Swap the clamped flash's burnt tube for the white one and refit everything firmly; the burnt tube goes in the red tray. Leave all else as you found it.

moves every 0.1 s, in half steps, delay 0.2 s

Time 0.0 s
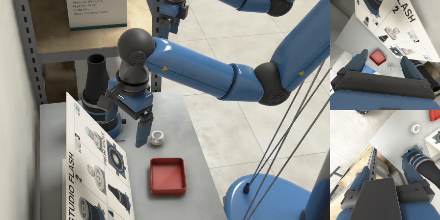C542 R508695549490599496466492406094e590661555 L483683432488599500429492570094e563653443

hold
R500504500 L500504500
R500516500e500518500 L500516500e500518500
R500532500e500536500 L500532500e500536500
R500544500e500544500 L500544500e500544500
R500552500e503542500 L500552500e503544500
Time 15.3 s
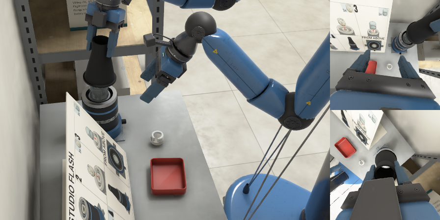C542 R461681510481595477408490537052e545649540 L492689479443582499497500600080e588685457

R586510533506508527500 L464510532500506500500
R593512537506508527500 L447518548500510500500
R593514546506510524500 L435522556500510500500
R589516554505512520500 L429522561500510500500
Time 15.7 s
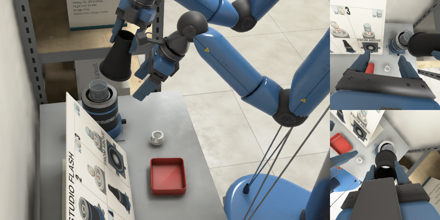C542 R478680516461590481414471541052e563668543 L486691485443582501501500600080e585684458

R575518559505514514500 L426522564500512503500
R556518560504512510500 L427524563500512503500
R539516546501510504500 L429530559500512500500
R522512531 L429536556501512501500
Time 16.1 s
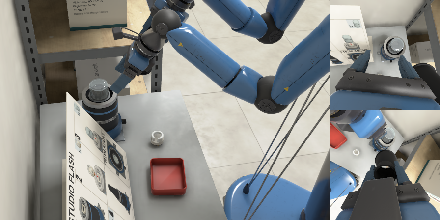C542 R496684528448584489423458548052e586682549 L470697498443582505509500600080e573679465

R509506516500504500500 L441548545501508501500
L456560529501506501500
L472558514
L487546504
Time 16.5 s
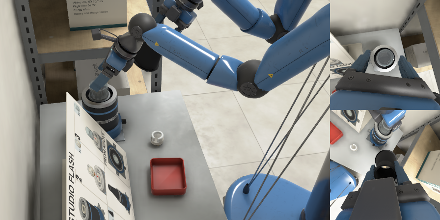C542 R500686534446584491425458551052e594684552 L456706509444582509516500599080e561671471

R503498500501500501500 L496530501
L500520500
L503512500
R500498500
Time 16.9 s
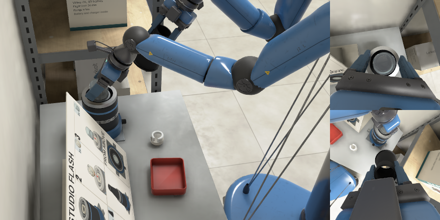C542 R500686534446584491425457551052e595685552 L452716510443582510517500599080e559669472

L500500500
hold
L500498500500500500460
L501500499500500500460
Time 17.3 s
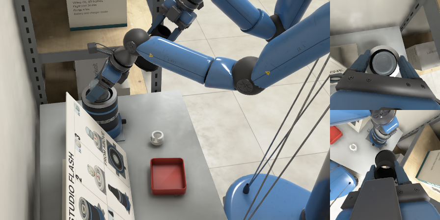C542 R500686534446584491425457551052e595685552 L453717510443582510517500599080e559670472

L501500499500500500460
L500498500500500500460
L500498500500500500460
L501498501500500500490
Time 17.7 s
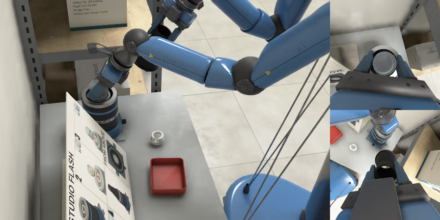C542 R500686534446584491425457551052e595685552 L453717510443582510517500599057e559670471

L501498501500500500490
L501490501500500500490
L501478501
L501460501
L501446499
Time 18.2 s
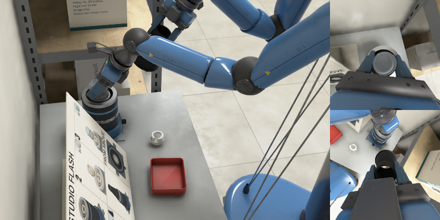C542 R500686534446584491425457551052e595685552 L453716510443582510517500599056e559670471

L506436497
L516432497
L540450494500504500500
L569478487500506500500
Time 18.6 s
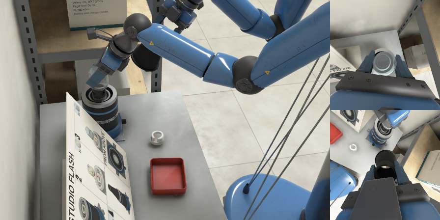C542 R500686534446584491425457551052e595685552 L454703510443582510517500599056e559669472

L589500482500506500500
L600510480499506499500
L603522480499506499500
L602534481500508500500
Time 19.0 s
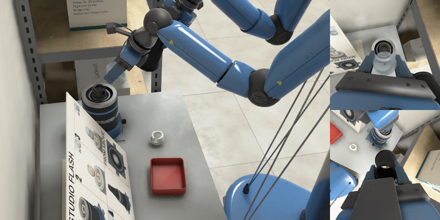C542 R500686534446584491425457551052e595685552 L469699507444582512521500598056e569676468

L596546481500508500500
L590556481499506499500
L587564483499506499500
L583568484500506500500
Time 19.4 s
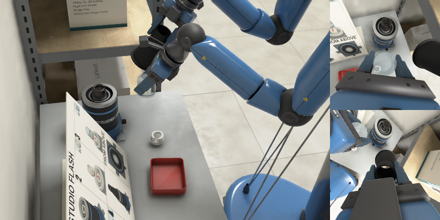C542 R500686534446584491425457551052e595685552 L491707503444582515526500596056e588685460

L576572486
L571578487500504500500
L559586487500506500500
L546592491
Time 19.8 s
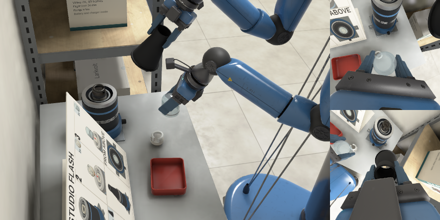C542 R500686534446584491425457551052e595685552 L509723500445582517530500595056e607688450

L529588496
L514578498
L504558499
L501538499
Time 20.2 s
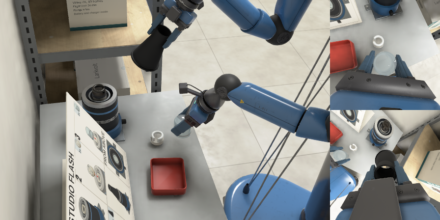C542 R500686534446584491425457551052e595685552 L518743498445582518532500595056e616687444

L501524499
L501518499
L500510500
hold
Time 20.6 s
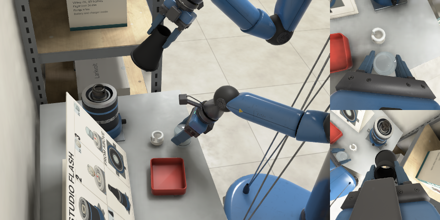C542 R500686534446584491425457551052e595685552 L518751498445582518532500595056e615687444

hold
L501500501500502500518
L501502501
L501502499500500500500
hold
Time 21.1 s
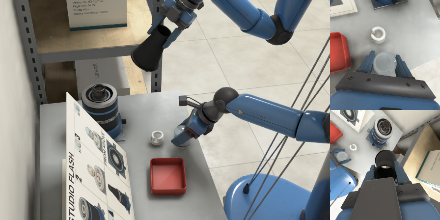C542 R500686534446584491425457551052e595685552 L518752498446582519532500595056e615687444

hold
L499496501
L499482501
L499462501
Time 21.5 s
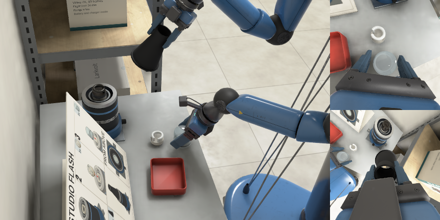C542 R500686534446584491425457551052e595685552 L518752498446582519532500595074e615687444

L493436501
L479414503500498500500
L461406508500496500500
L447410510500496500500
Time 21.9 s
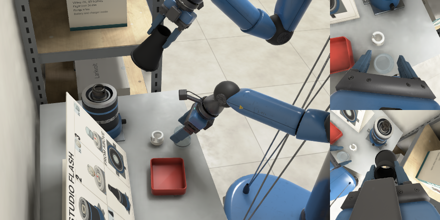C542 R500686534446584491425457551052e595685552 L517744498446582519532500595074e616687444

L433418512500496500500
L424426514500494500500
L417432516500494500500
L416436517500494500500
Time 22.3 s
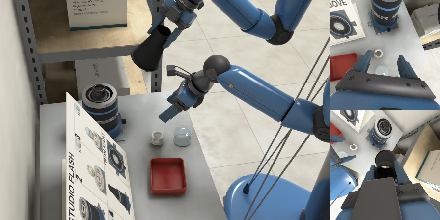C542 R500686534446584491425457551052e595685552 L506724500445582517530500595074e606688450

L413442517500492500500
L407452516500492500500
L401466519500494500500
L398476519500494500500
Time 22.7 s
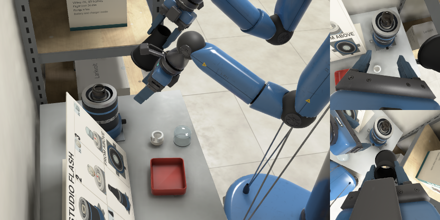C542 R500686534446584491425457551052e595685552 L487710504444582515525500597074e587684460

L401486519499492501500
L411496518499492501500
L436518512
L461540508501498501500
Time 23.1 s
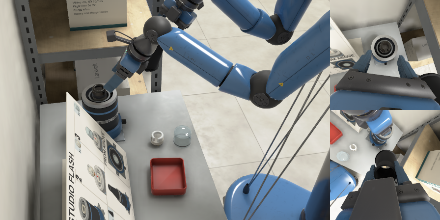C542 R500686534446584491425457551052e595685552 L464705508444582511519500598074e567676468

L484546503
L497540500
L503532500
L503522500
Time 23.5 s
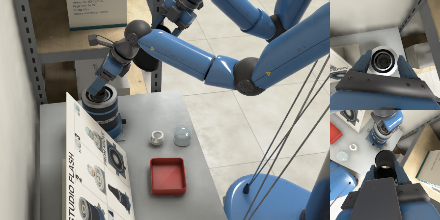C542 R500686534446584491425457551052e595685552 L454712510444582510517500599074e560670471

L501512501
hold
hold
L501500499
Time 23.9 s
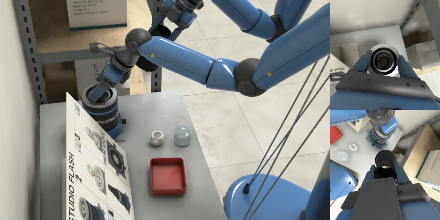C542 R500686534446584491425457551052e595685552 L454717510443582510517500599074e560670471

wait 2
L500498500500500500460
L500498500500500500460
L501500501500500500460
L503500500500500500460
L501500499500500500460
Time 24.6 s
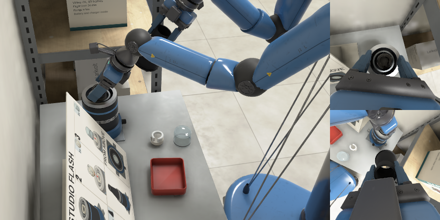C542 R500686534446584491425457551052e595685552 L454717510443582510517500599068e560670471

L500498500500500500460
L500498500500500500490
L500498500500500500490
L500492500500500500490
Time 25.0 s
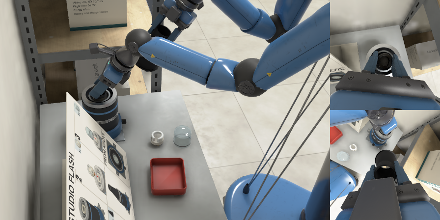C542 R500686534446584491425457551052e595685552 L454717510443582510517500599040e560671471

L500482500
L503466500
L506448497
L516448485500498500500
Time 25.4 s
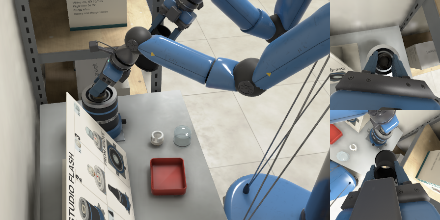C542 R500686534446584491425457551052e595685552 L454714510443582510517500599040e560670471

L533464468500494500500
L551484449500492500500
L563500435500492500500
L572510427499490499500
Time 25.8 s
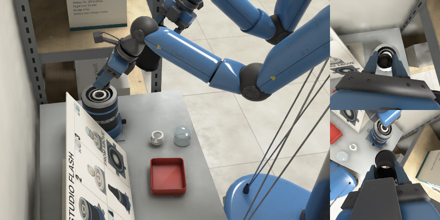C542 R500686534446584491425457551052e595685552 L459705505443582508514500599040e563673469

L575516427499490499500
L573524429500490500500
L570532429500490500500
L569538430499490499500
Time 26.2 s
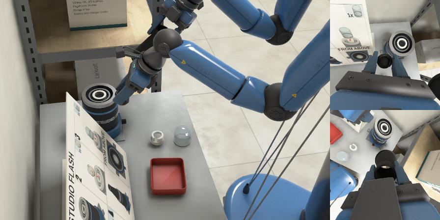C542 R500686534446584491425457551052e595685552 L475707490443582505508500600040e578681461

L567542431499490499500
L567544434500490500500
L567546434500490500500
L566550435499490501500
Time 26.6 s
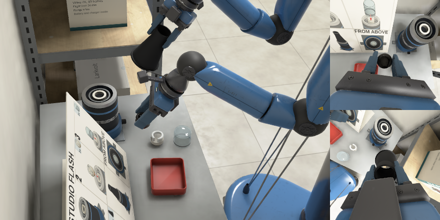C542 R500686534446584491425457551052e595685552 L490716474443582500500500600040e596687453

L561556439499490501500
L549560453
L533564471500496500500
L516556485
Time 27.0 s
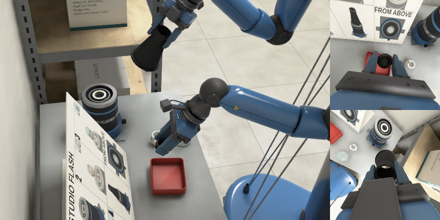C542 R500686534446584491425457551052e595685552 L504728461443582496493500600040e614687448

L506538495
L501520499
hold
hold
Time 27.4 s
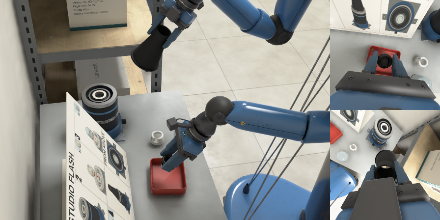C542 R500686534446584491425457551052e595685552 L507739458443582495492500600040e620687447

hold
hold
L500510500
L500522500
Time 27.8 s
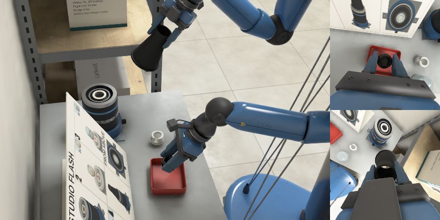C542 R500686534446584491425457551052e595685552 L507739458443582495492500600040e620687447

L500534500
L500542500
L501536501
L503524500
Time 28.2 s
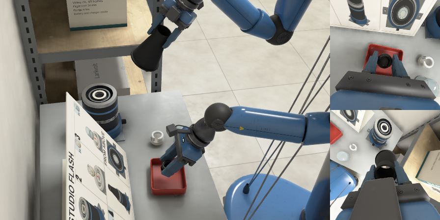C542 R500686534446584491425457551052e595685552 L507745458443582495492500600040e619687447

L503518500
L500514500
L500506500
hold
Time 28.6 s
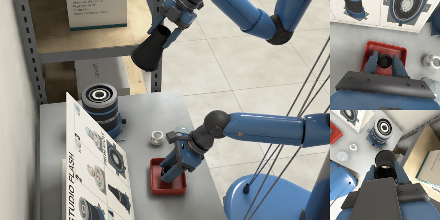C542 R500686534446584491425457551052e595685552 L507751458443582495492500600040e618687447

hold
L500500500500500500522
L500502500
hold
hold
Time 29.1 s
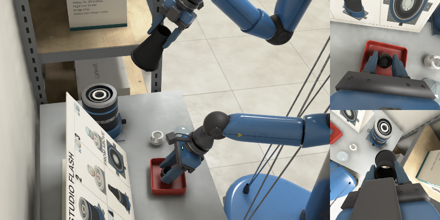C542 R500686534446584491425457551052e595685552 L507751458443582495492500600041e618687447

hold
L500496500
L503480500
L501462501
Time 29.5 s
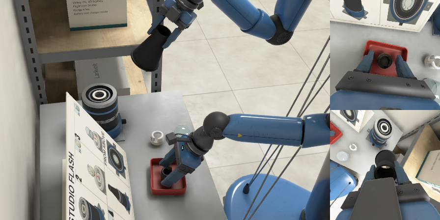C542 R500686534446584491425457551052e595685552 L507751458443582495492500600062e618687447

L498438510500502500500
L496420522500504500500
L490428549500512500500
L483448577500520500500
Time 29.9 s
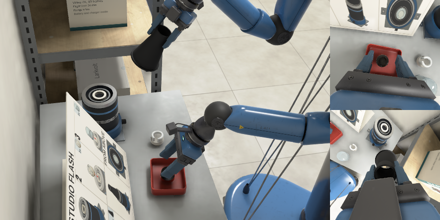C542 R500686534446584491425457551052e595685552 L507741460443582496493500600062e619687447

L479468597500524500500
L477480606500526500500
L479490605501524501500
L481498595501522501500
